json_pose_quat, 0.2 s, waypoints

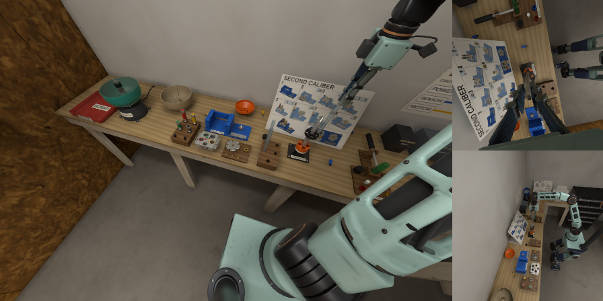R 541 -93 354, 0 1 -100, -100 0 0, 15. Base. Camera -12 158 678, 54 18 -82, 32 -95 0
{"arm": {"position": [0.541, -0.093, 0.354], "rotation": [0.002, -0.708, 0.706, 0.003], "gripper": 0.015}, "base": [0.000, 0.000, 0.000]}

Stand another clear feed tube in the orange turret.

{"arm": {"position": [0.541, -0.090, 0.342], "rotation": [0.002, -0.709, 0.705, 0.002], "gripper": 0.000}}
